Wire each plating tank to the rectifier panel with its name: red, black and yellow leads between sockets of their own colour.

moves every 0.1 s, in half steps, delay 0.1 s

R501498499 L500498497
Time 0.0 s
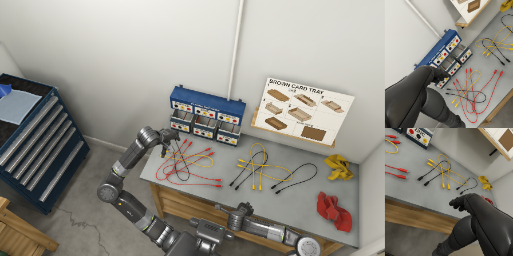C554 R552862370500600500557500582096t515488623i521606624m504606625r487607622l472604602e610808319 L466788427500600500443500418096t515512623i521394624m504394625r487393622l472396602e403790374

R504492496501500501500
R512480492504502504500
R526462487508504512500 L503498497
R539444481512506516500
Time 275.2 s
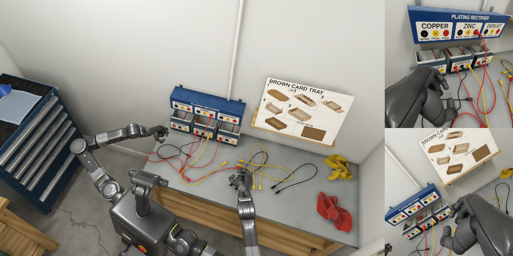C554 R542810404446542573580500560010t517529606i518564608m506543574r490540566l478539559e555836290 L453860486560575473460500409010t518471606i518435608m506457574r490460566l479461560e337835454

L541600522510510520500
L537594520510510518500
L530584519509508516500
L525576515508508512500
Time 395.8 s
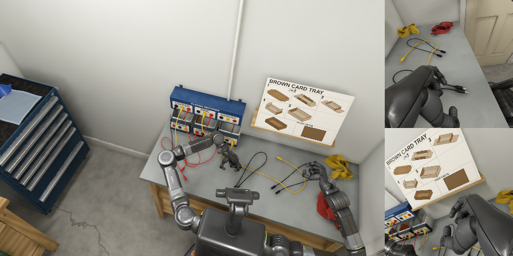C554 R627810411428542556561501579010t517529606i518564608m506543574r490540566l478539559e669836304 L546872438486587452402493517034t515487609i515420611m506456574r490460566l478461560e459839437

L533536462497558494500
L530540465497556494500
L524552470496544496500
L515562481497530497500
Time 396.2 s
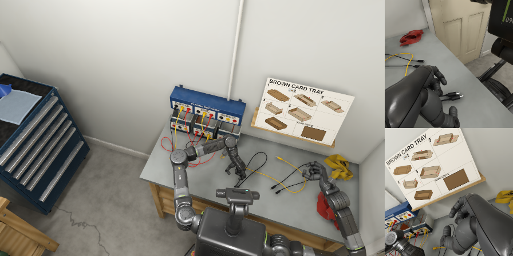C554 R628810411428542556561501579010t517529606i518564608m506543574r490540566l478539559e669836304 L552880432472587459415498553034t515487609i515420611m506456574r490460566l478461560e475844440

L506556492
L500538497501506499500
L497518500e503502500
hold
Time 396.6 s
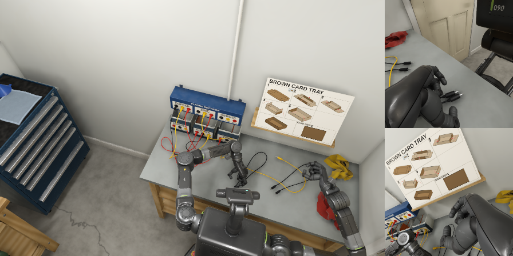C554 R627810411428542556561501579010t517529606i518564608m506543574r490540566l478539559e669836304 L555890430468586462424500564034t515487609i515420611m506456574r490460566l478461560e481850440

hold
hold
hold
L489502494504498496500
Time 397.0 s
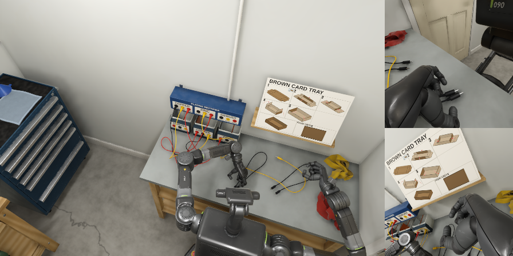C554 R627810411428542556561501579010t517529606i518564608m506543574r490540566l478539559e669836304 L555891430468587462424500565034t515487609i515420611m506456574r490460566l478461560e481849440

L481508488509498492500
L466516480519498485500
L459522475524498481500
L459524475522498480500
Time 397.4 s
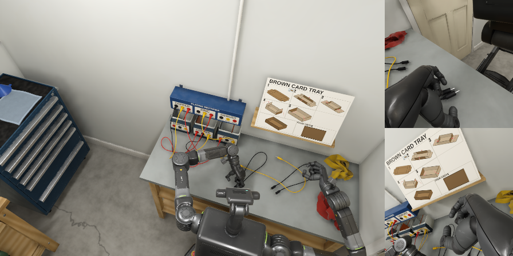C554 R628810411428542556561501579010t517529606i518564608m506543574r490540566l478539559e669836304 L551894427474592469423499564034t515487609i515420611m506456574r490460566l478461560e475850440

L469526480516498485500
L482524489510500491500
L493522495
L493516504
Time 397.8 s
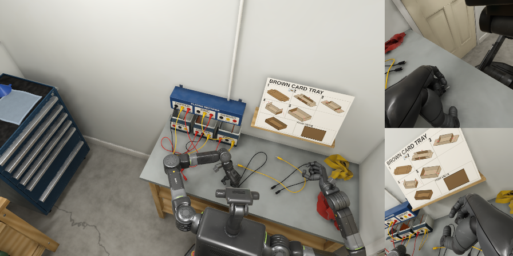C554 R627810411428542556561501579010t517529606i518564608m506543574r490540566l478539559e669836304 L546899425482596479423500563034t515487609i515420611m506456574r490460566l478461560e463852437

L488510508
L481504515
L476502516
L474502518e483494496
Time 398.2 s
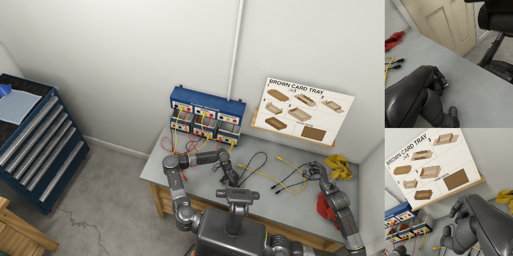C554 R628810411428542556561501579010t517529606i518564608m506543574r490540566l478539559e669836304 L544901427483596479423500563034t515487609i515420611m506456574r490460566l478461560e461853437

L476502519
L476500519i500500499
L479500516
hold
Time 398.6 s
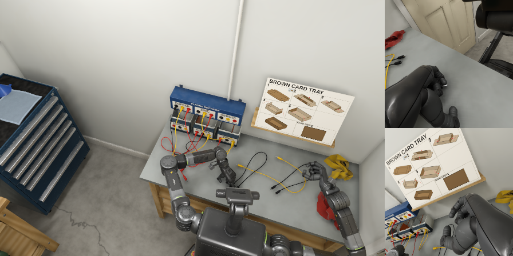C554 R627810411428542556561501579010t517529606i518564608m506543574r490540566l478539559e669836304 L540902430483596479423500563034t515487609i515420610m506456574r490460566l478461560e458853436

L494500503
L497498500
hold
hold
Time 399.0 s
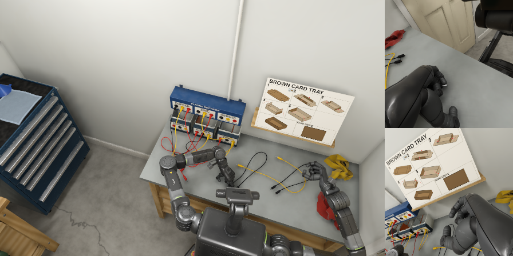C554 R627810411428542556561501579010t517529606i518564608m506543574r490540566l478539559e669836304 L539902431482596479423500564034t515487609i515420610m506456574r490460566l478461560e457853436

L499490499t501495497
L502482496t502489497
L506474495499500501500t502488497
L510472496497500503500t501490499
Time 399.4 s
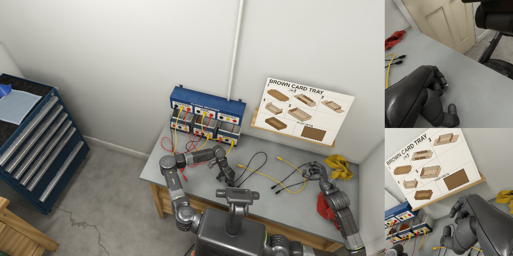C554 R627810411428542556561501579010t517529606i518564608m506543574r490540566l478539559e669836304 L539900431482596479423500563027t517480607i515420610m506456574r490460566l478461560e457852436

L519472497494500505500t500497500i500503500
L527476497490500507500t500497498i502512497m500500498r500500498l501499498
L536480498487500509500t500503500i501505498m500500501r500500501l501500500
L540482499485500511500t500498500i501507498m500500501r500500501
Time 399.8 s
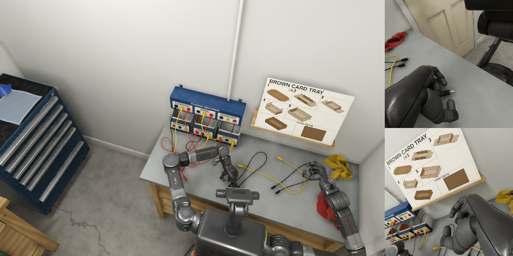C554 R627810411428542556561501579010t517529606i518564608m506543574r490540566l478539559e669836304 L543895430479594474423500563017t517473606i516427608m506456573r490460565l479461559e462851438

L543484499485500513500t500500501i501505500l500500501e563490513
L543486497485500513500t500499500
L537488496487500512500t500499500i500505500
L528490499488500508500t500498500i500504500
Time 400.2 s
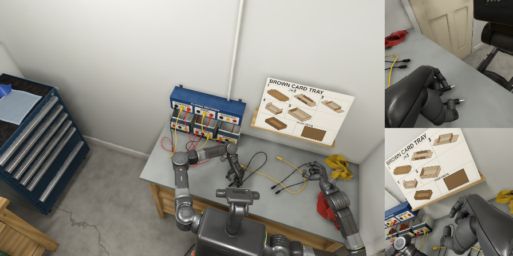C554 R628810411428542556561501579010t517529606i518564608m506543574r490540566l478539559e669836304 L551892430471589465423500563014t517473606i518433608m506456574r490460566l479461560e474849440

L514492498
L504496499t500496498i501506497m500500499r500500499l500500499
Lt502487494i503514493m500500497r500500497l500500497
Lt500501500i500501500m500501500r500500499l501500500
